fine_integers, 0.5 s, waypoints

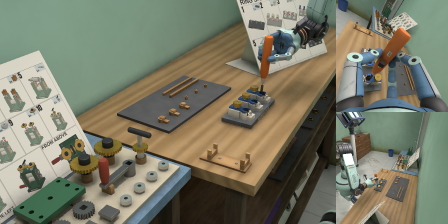R 373 -19 168, 34 93 -15, 94 -33 11, 12, tips 0 -31 146, 4 4 143, -5 3 145. Base. Camera -14 1125 584, 48 -75 -46, -85 -53 -2
37345,-1868,16767,-15502,-12134,-14405,1210,0,-3087,14571,433,353,14275,-491,288,14478,0,0,0

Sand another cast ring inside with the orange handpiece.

37272,-1878,16765,-15106,-11994,-14813,2648,0,198,12916,-2478,-1493,11343,2882,-1637,10996,2,8,0
